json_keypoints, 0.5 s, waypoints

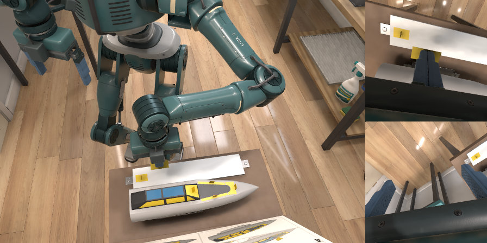R 352 11 282, 0 0 -100, 0 100 0, 110. L 421 257 95, 1 0 -100, -43 91 0, 0. Base. Camera 716 417 743, -55 -17 -82, -29 96 -1
{"right": {"points": [352.3, 10.8, 401.7, 352.3, -54.1, 281.6, 352.4, 75.9, 281.7]}, "left": {"points": [420.4, 256.8, 215.0, 416.8, 266.1, 95.0, 425.3, 248.0, 95.0]}, "base": [0.0, 0.0, 0.000]}

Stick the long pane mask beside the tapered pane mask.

{"right": {"points": [352.1, 10.6, 401.8, 352.2, -54.2, 281.7, 352.4, 75.8, 281.9]}, "left": {"points": [472.9, 303.0, 265.7, 469.3, 312.2, 145.7, 477.8, 294.1, 145.7]}, "base": [-0.6, -0.4, 0.000]}
